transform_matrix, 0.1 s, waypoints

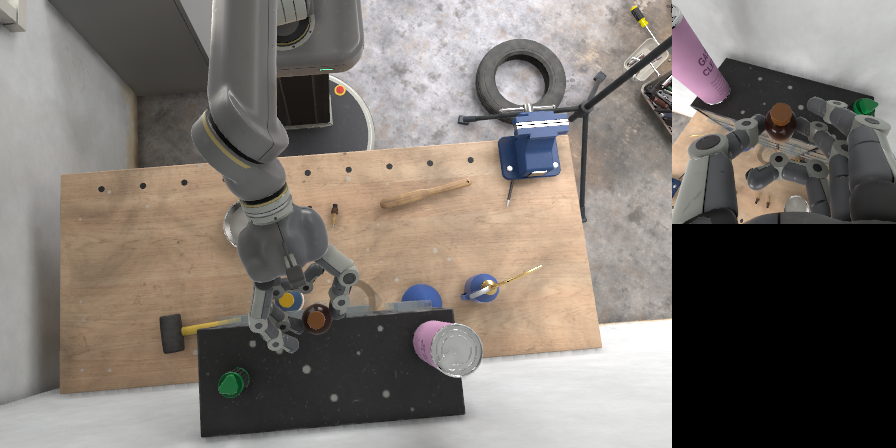R 729 33 723, 73 20 -65, 26 -96 0, 35, tips 0 -35 176, 30 39 178, 0 23 179, -30 -25 119. Camera 719 64 1436, -16 2 -99, 8 100 0
matrix: 0.631 0.263 0.730 0.729 0.171 -0.965 0.200 0.033 0.757 -0.001 -0.654 0.723; gripper: 0.035; thumb: 0.000 -0.035 0.176; index: 0.030 0.039 0.178; middle: 0.000 0.023 0.179; ring: -0.030 -0.025 0.119

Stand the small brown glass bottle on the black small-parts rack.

matrix: 0.625 0.221 0.749 0.758 0.145 -0.975 0.166 0.034 0.767 0.005 -0.641 0.719; gripper: 0.020; thumb: 0.000 -0.028 0.175; middle: 0.000 0.013 0.175
